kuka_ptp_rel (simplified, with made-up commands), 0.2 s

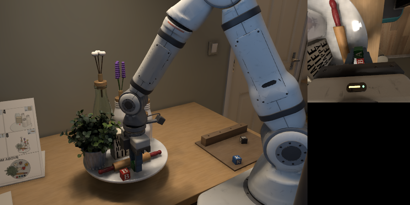R joints -39 22 127 0 31 -49, 377 260 116, 0 0 -100, -100 3 0, 25. Torso joints 561. Base. Camera -209 559 591, 79 -49 -37, -53 -85 0

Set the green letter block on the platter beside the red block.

PTP_REL {A1 -0.05, A2 1.43, A3 0.18, A4 -0.03, A5 -1.57, A6 0.09}
GRIP(16.2)
